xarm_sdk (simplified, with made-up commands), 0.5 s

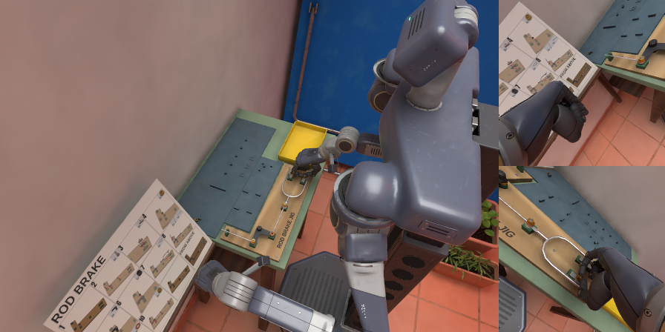R 263 -164 23, 0 0 -100, 99 12 0, 0, tips 12 36 106, 23 55 109, 7 44 72, -10 41 64, -21 41 57. L 361 338 66, -1 0 -100, -90 43 1, 0, tips 21 -44 80, 18 -47 124, 6 -44 74, -10 -40 66, -22 -39 60. Base. Camera 138 635 1005, 26 -59 -76, -92 -39 0
right.set_servo_cartesian([263.0, -164.1, 22.7, -179.8, -0.2, 96.6])
right.set_gripper_position(0)
right.move_thumb(12.5, 36.2, 106.1)
right.move_index(22.6, 55.1, 108.5)
right.move_middle(6.5, 44.2, 71.8)
right.move_ring(-9.7, 41.0, 64.3)
right.move_little(-21.2, 40.6, 57.0)
left.set_servo_cartesian([361.3, 338.1, 66.0, 179.7, -0.1, -115.5])
left.set_gripper_position(0)
left.move_thumb(21.0, -44.3, 80.2)
left.move_index(17.7, -47.0, 124.3)
left.move_middle(5.8, -43.6, 74.3)
left.move_ring(-9.9, -40.2, 66.2)
left.move_little(-22.2, -38.5, 59.7)
base.move(0.0, 0.0, 0.0)

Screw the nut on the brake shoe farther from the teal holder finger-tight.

right.set_servo_cartesian([262.7, -164.0, 22.4, -179.8, -0.2, 96.6])
right.set_gripper_position(33)
right.move_thumb(12.7, 32.9, 105.4)
right.move_index(23.7, 59.6, 107.2)
right.move_ring(-9.7, 41.0, 64.5)
right.move_little(-21.2, 40.6, 56.5)
left.set_servo_cartesian([361.2, 338.0, 66.1, 179.7, -0.1, -115.6])
left.move_thumb(20.9, -44.1, 80.4)
left.move_index(17.6, -47.6, 124.8)
left.move_middle(5.8, -43.5, 74.2)
left.move_little(-21.9, -38.5, 59.9)
base.move(-0.3, -0.2, 0.0)
